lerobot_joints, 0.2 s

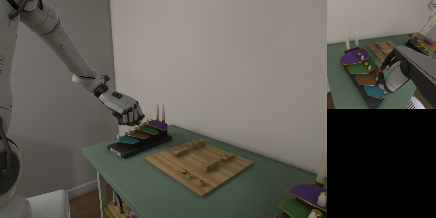R joints -64 18 106 -71 76 117, 457 427 114, 24 18 -95, 72 -69 6, 2, tips 24 50 154, 26 82 157, 9 64 89, -14 60 80, -31 59 73. Torso joints 450. Camera 227 -386 379, 42 88 -22, 90 -44 -1
{"j1.pos": -63.9, "j2.pos": 17.7, "j3.pos": 105.9, "j4.pos": -70.7, "j5.pos": 76.0, "j6.pos": 117.3, "grip.pos": 1, "thumb_x.pos": 24.3, "thumb_y.pos": 49.7, "thumb_z.pos": 154.2, "index_x.pos": 26.0, "index_y.pos": 81.8, "index_z.pos": 156.7, "middle_x.pos": 9.3, "middle_y.pos": 63.9, "middle_z.pos": 88.8, "ring_x.pos": -14.1, "ring_y.pos": 60.2, "ring_z.pos": 79.8, "little_x.pos": -31.2, "little_y.pos": 59.4, "little_z.pos": 72.5, "t1.pos": 450.1}

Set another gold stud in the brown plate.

{"j1.pos": -63.9, "j2.pos": 17.7, "j3.pos": 105.7, "j4.pos": -70.1, "j5.pos": 75.3, "j6.pos": 116.9, "grip.pos": 0, "thumb_x.pos": 25.6, "thumb_y.pos": 59.7, "thumb_z.pos": 149.9, "index_x.pos": 27.6, "index_y.pos": 72.1, "index_z.pos": 152.1, "middle_x.pos": 9.3, "middle_y.pos": 63.9, "middle_z.pos": 88.7, "ring_x.pos": -14.6, "ring_y.pos": 59.8, "ring_z.pos": 80.4, "little_x.pos": -30.6, "little_y.pos": 59.3, "little_z.pos": 72.4, "t1.pos": 450.1}
